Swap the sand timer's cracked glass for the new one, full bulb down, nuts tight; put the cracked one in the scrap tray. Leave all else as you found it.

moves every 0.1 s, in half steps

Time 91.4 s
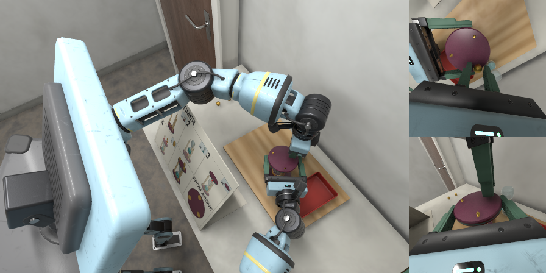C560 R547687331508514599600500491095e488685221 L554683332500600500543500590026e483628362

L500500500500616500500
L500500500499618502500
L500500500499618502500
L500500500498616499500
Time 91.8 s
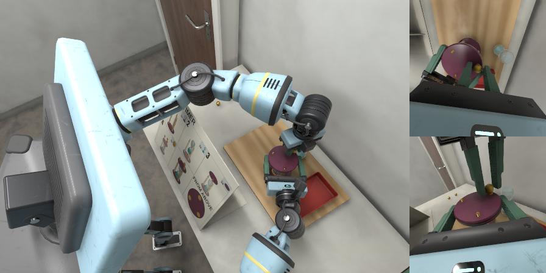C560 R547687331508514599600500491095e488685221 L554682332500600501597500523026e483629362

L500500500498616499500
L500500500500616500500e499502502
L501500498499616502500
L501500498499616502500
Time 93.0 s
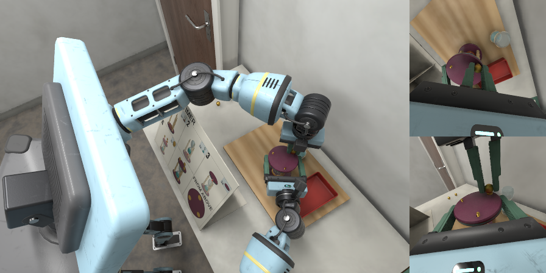C560 R547687331508514599600500491095e488685221 L554682333500600500599500485016e483630363

L500500500502384501500e501490494
L500500500503382499500
L500500500503384499500
L500500500500382500500
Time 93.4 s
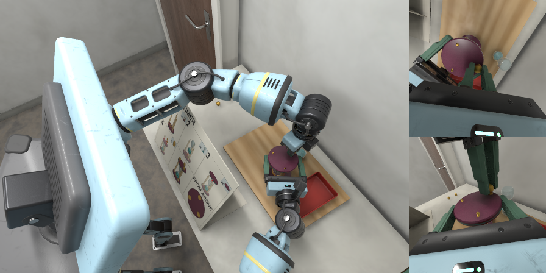C560 R547687331508514599600500491095e488685221 L554682333499600501574500568016e483628362

L500500500500382500500
L500500500501384498500
L500500500503384499500e499490497
L500502500502384501500
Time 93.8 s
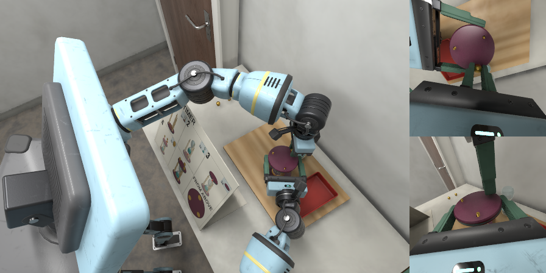C560 R547687331508514599600500491095e488685221 L554682332499600500505500600016e483627362

L500500500502382501500
L500500500502382501500
L500500500503384499500
L500502500503384499500e499488497
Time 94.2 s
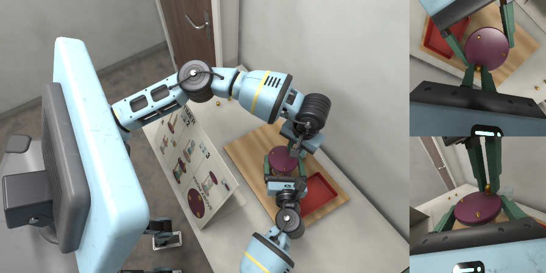C560 R547687331508514599600500491095e488685221 L554682332500600499418500558016e483626362

L500502500502382501500
L500502500502382501500
L500502500502384501500
L500502500500384500500e499486497
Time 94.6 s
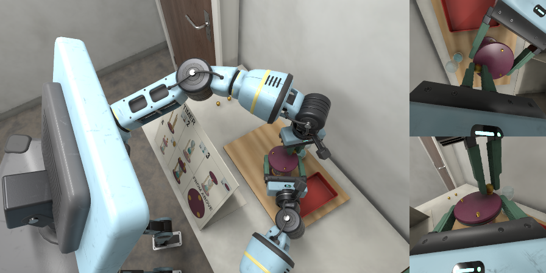C560 R547687331508514599600500491095e488684221 L554682332500600499404500472016e482624361

L500502500500382500500
L500502500502392501500
L500502500502432501500
L500502500500476500500
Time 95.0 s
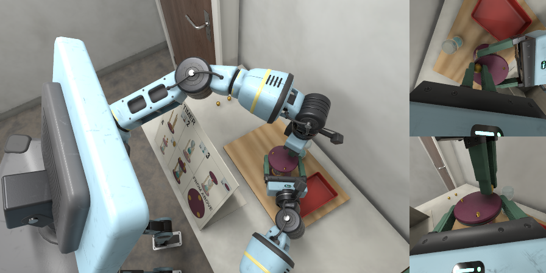C560 R547687331508514599600500491095e488684221 L554682332500600500439500421016e482621360

hold
hold
L500502500500550500510
L500502500500600500500
